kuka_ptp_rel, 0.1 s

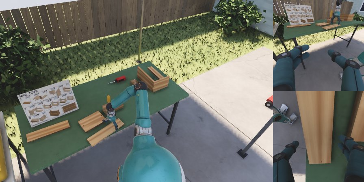R joints 36 120 -50 119 104 -48 60, 320 -488 38, -1 1 -100, 74 -67 -1, 107, tips 0 -63 145, 12 62 146, -12 62 146. L joints 33 66 -18 95 139 -60 1, 473 210 94, 13 -96 -26, -99 -13 -4, 50, tips 0 34 146, 12 -33 146, -12 -33 146. Torso joints 421. Base. Camera 94 464 1359, 3 -73 -68, -100 -8 5

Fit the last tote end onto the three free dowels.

R: PTP_REL {A1 -0.42, A2 -0.77, A3 -0.11, A4 -0.01, A5 -1.16, A6 0.36, A7 0.77}
R: GRIP(108.0)
L: GRIP(50.1)
